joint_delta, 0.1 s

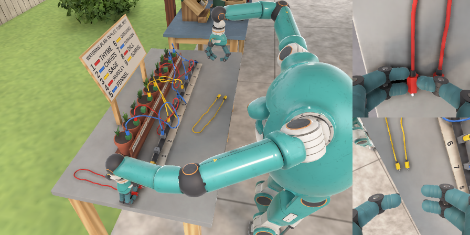R joints 51 103 -29 112 107 -93 50, 370 -423 225, 1 1 -100, 94 -35 0, 26, tips 0 -22 129, 12 21 131, -12 21 130. L joints 80 49 -75 51 -80 74 -81, 602 289 2, -1 -16 -99, -12 -98 17, 9, tips 0 16 130, 12 -11 131, -12 -11 131. Torso joints 470. Base. Camera 198 842 933, 25 -72 -65, -96 -25 -8

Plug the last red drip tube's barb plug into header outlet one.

R501500500500500500500501t500500500i500500500m500501500 L500499499501499500502491t500496498i500503499m500503498 B500500500
